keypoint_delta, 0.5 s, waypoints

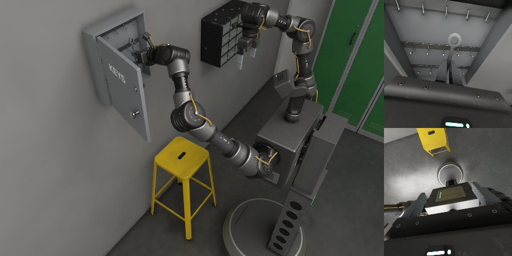R 237 707 1161, 0 100 0, 59 0 81, 110. L -253 683 1184, -72 29 63, 68 10 73, 8. Camera 2110, 0 70 72, 100 0 0

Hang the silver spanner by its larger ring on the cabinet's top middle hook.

R500500500 L483474503476477482489482488
